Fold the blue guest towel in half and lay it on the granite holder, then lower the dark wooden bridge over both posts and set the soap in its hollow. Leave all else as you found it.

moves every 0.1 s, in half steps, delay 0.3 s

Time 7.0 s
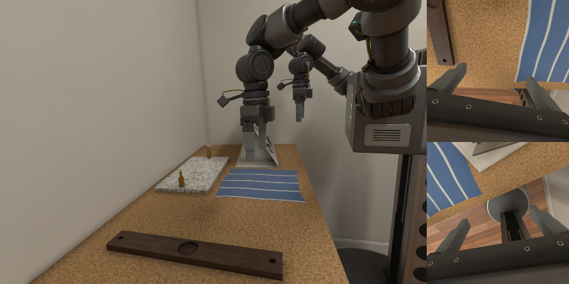C512 R589532485500600500543500590110e607449544 L527540393500600500543500590110e572454352

hold
R500494500 L500494500
R500482500e500482500 L500482500e500482500
R500466500e500466500 L500464500e500464500
R502450501e502452501 L502450501e500452500
R502446501e504450500 L502444501e504450501
R500446500e504450500 L500446500e504450501
R500452500e500454500 L500452500e502454501
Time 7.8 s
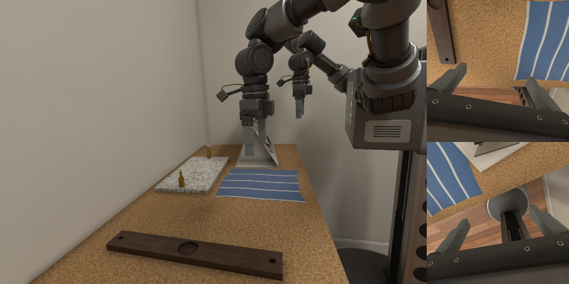C512 R589526484500600500543500590110e608443544 L527534393500600500543500590110e573448352

R500456500e500456500 L500458500e498456499
R500458500e500456500 L500458500e498456499
R500460500e497458501 L500460500e498458499
R502470501e493466502 L502470501e494464498
hold
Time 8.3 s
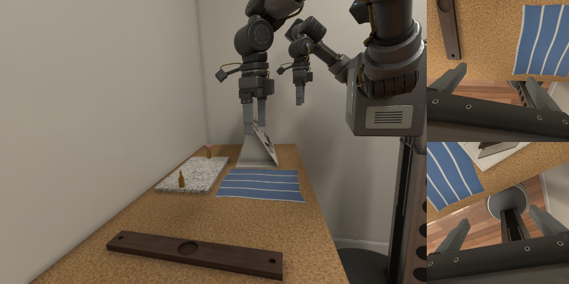C512 R589515484500600500543500590110e608434544 L527523393500600500543500590110e573439352

hold
hold
hold
hold
hold
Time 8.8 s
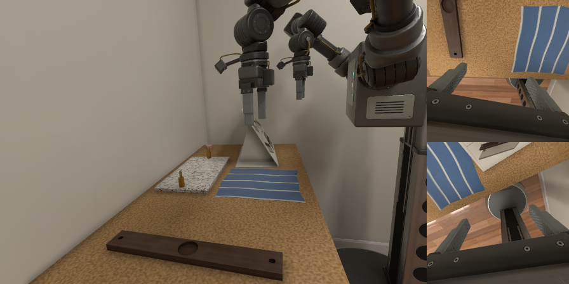C512 R590510484500600500543500590110e607427544 L527518393500600500543500590110e572432352

B503500506
B508500521
B516501540
L497502497 B522501555
R495502496 B526501563
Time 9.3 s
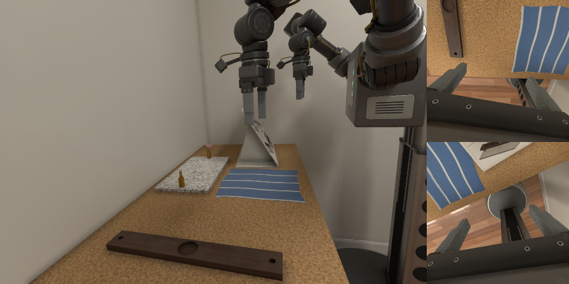C512 R588510484500600500541500591110e604427543 L528518390500600500541500591110e574432351

L499502497 B526502565
B525501563
B521501553
B515501536
L500498503 B508500518
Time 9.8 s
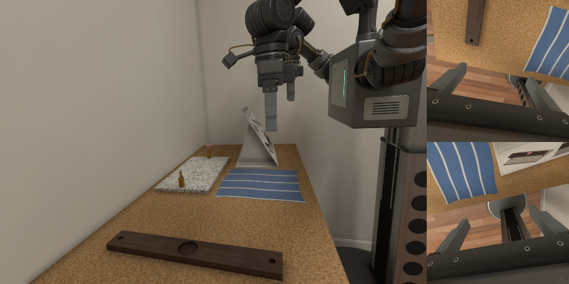C512 R573510470500600500520500598110e577427532 L534518366500600500520500598110e588432337

R502498504 B510500507
L501496506 B522500508
L496498505 B536501514
B541501516
B535501513
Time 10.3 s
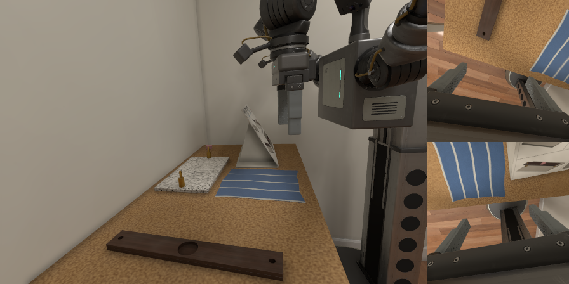C512 R567510466499600500513500599110e564427527 L536517359499600500513500599110e590432334

B521500507
hold
hold
hold
hold
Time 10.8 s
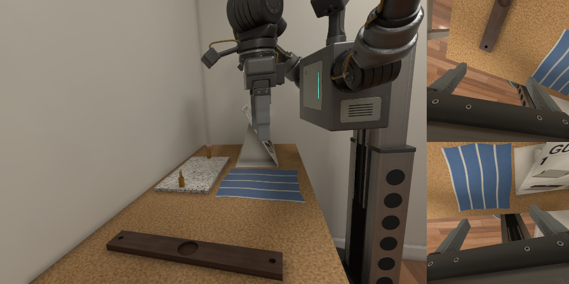C512 R549511464501600500509500600110e548427526 L523519356501600500509500600110e582432334

hold
hold
hold
hold
hold
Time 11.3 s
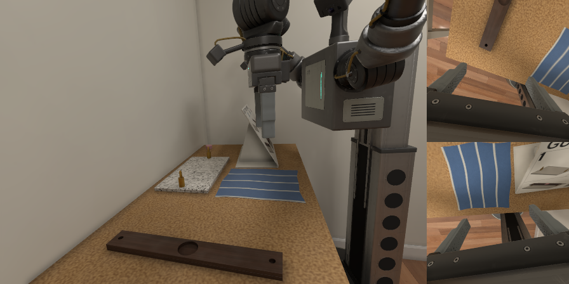C512 R551510464500600500509500600110e548427526 L524518356500600500509500600110e582432334

hold
hold
hold
L504500498
L508500494501500501500
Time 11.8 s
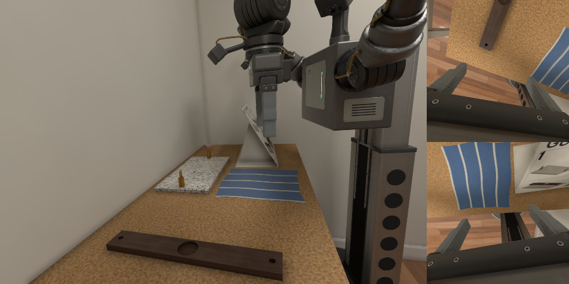C512 R552510464500600500509500600110e548427526 L525518356500600500509500600110e582432334

L509504490504498501500
L511508485506498503500e524514482
L515512481507498504500e529516480
L517512481507498504500e534522474
L520516480510498504500e538530470
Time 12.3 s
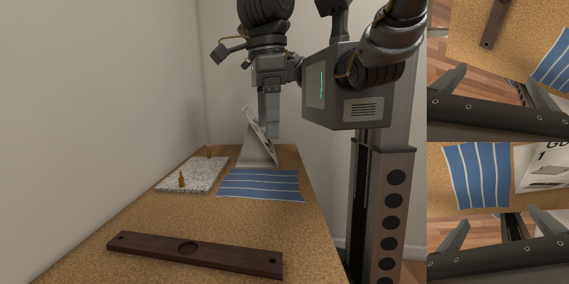C512 R552510464500600500509500600110e548427526 L527518355499600502508498600110e583433332

L522522482512500505500e539536468
L522530485514502505500e542544465
L522536490516502506500e540552464
L521540497519504506500
L519544506519506506500
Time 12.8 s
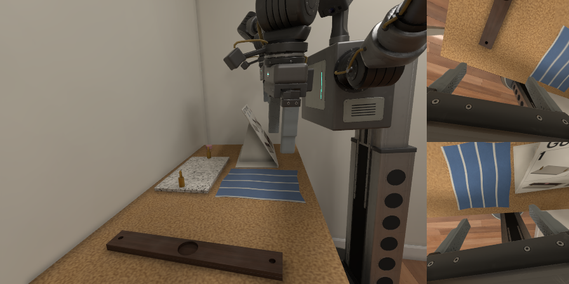C512 R552510464500600500509500600110e548427526 L531523350495599510508490599110e592440326

L517550517519510506500
L512554529520512507500e520578469
L505554539523516507500e507590471
L500554554525520509500e499596475
L495552565523524510500e488592481
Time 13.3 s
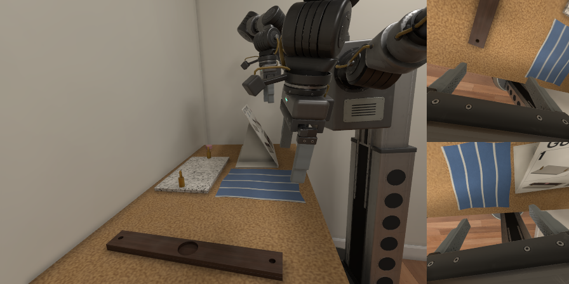C512 R552510464500600500509500600110e548427526 L536534351491596526514475596110e601455317

L490550577522528512500e472592489
L485544589521532513500e460588494
L484536596518536513500e448578502
L484528601516540515500e437572508
L485520604515542513500e427562513
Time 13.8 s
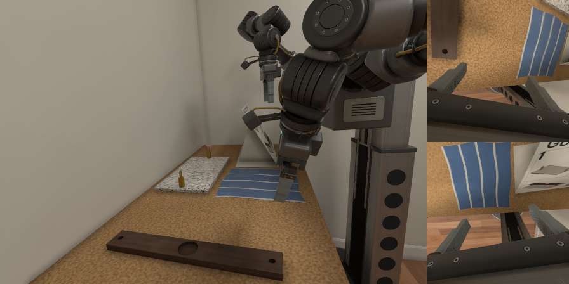C512 R552510464500600500509500600110e548427526 L534548369491587549538458582110e597482311

L485514607512544516500e416546519
L485506604508546518500e409528526
L490502598505548518500e410518532
L494498591501548520500e409506536
L498496584498546520500e412488539
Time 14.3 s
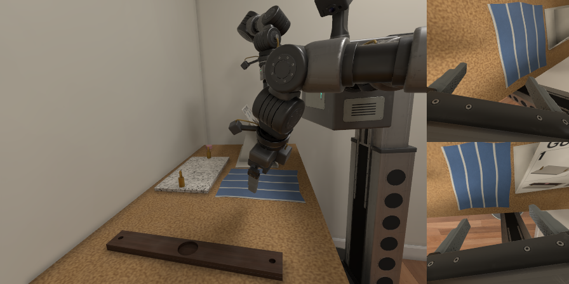C512 R552510464500600500509500600110e548427526 L531553392499581559567456560110e583494313

L500494572494546519500e413472543
L501492559491544519500e417466544
L500492548488544519500e426456549
L501490538487540521500e436448545
L500492527486538519500e445442547
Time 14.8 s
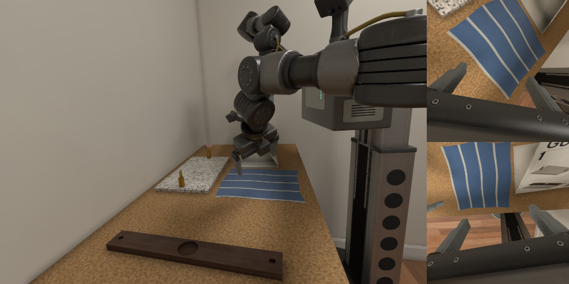C512 R552510464500600500509500600110e548427526 L529552413510582556591469528110e561494323

L498492517483534519500e452436548
L498492509483532517500e460436545
L496490502481530515500e467434540
L494490497482526514500e474436541
L493492493482522514500e479440538
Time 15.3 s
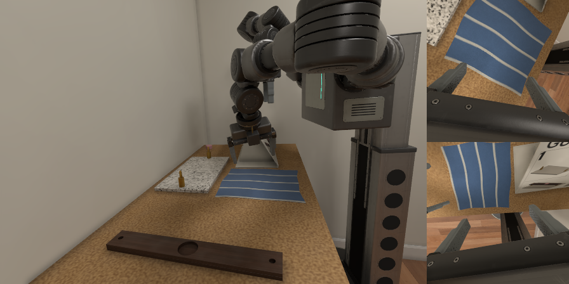C512 R552510464500600500509500600110e548427526 L529550420512590541599487499110e545482334

L491490489484518512500e486444533
L492492488485516511500e492452527
L492492488486512509500e494458524
L494494489489510506500e497466519
L495492490492508506500e498474514
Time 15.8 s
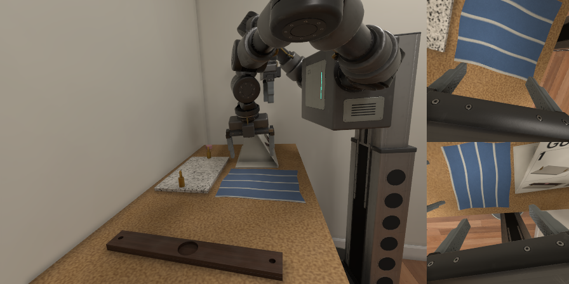C512 R552510464500600500509500600110e548427526 L527548419508596525598497480110e539466343

Le500482508
L500498497497502503500
hold
hold
L500500500
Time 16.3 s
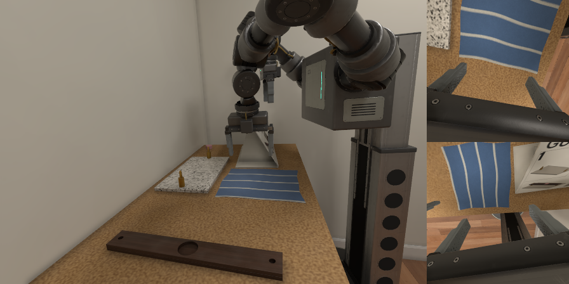C512 R552510464500600500509500600110e548427526 L526547417505598518596500473110e538458348

hold
R500500500500500500460 L500500500500500500460
R500504500500504500460 L501502501500500500460
R499510501500508500460 L501504501500500500460
R499520501501516501460 L502508504499500499460
R496530502501524501462 L503512505499500499460
R493538502501532501500 L505514507
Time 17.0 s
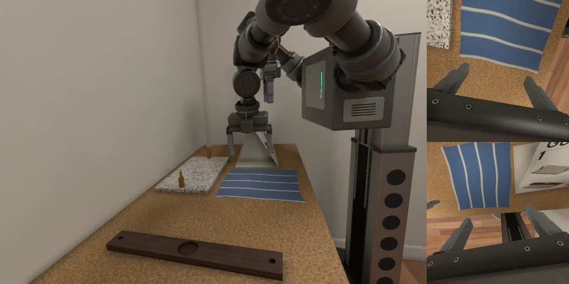C512 R552511464500600500511500599092e548427526 L526547417504598518596500473095e538458348

R493544502501536501500 L506516508
R493546502501538501500 L505518510
R495548503501538501500 L505520510
R493548505503540503500 L505520510
R495548503503538503500 L506518508
